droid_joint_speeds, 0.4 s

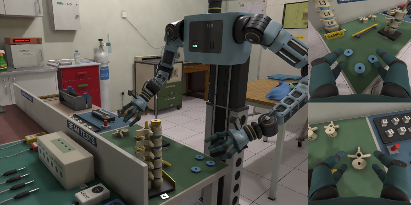R joints -14 30 -31 118 -22 -62 150, 433 -206 79, 71 -14 -69, -19 -98 0, 63, tips 19 -40 131, 19 39 131, -19 39 131, -19 -39 131. L joints -44 49 -4 106 -34 21 151, 350 258 67, 69 -58 -44, -64 -77 1, 73, tips 19 44 131, 19 -45 131, -19 -45 131, -19 45 131. Torso joints 816. Base. Camera 1064 781 484, -61 -74 -26, -77 64 0

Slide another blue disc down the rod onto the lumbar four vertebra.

[0.00, 0.00, 0.00, 0.00, 0.00, 0.00, 0.00, 0.43, 0.000, 0.000, 0.000, 0.000, 0.000, 0.000, 0.000, 0.000, 0.000, 0.000, 0.000, 0.000, 0.20, -0.15, -0.16, -0.24, -0.04, 0.07, -0.11, 0.53, 0.000, -0.018, 0.000, 0.000, 0.028, 0.000, 0.000, 0.028, 0.000, 0.000, -0.028, 0.000, 0.000, 0.000, 0.000, 0.000]
